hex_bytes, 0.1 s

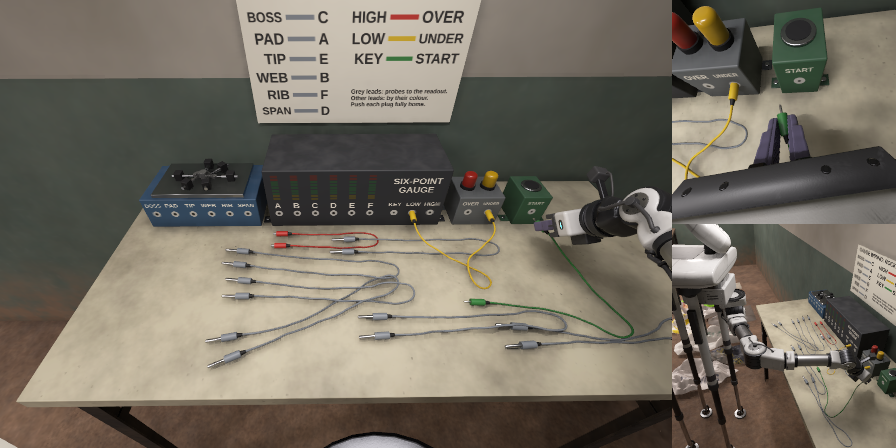R 470 498 517, -12 75 65, 98 -2 20, 12. Base. Head 20 44. Camera 1371, 0 69 72, 100 0 0

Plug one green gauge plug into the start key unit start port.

82684F87179A7F8882FFF800800800800800
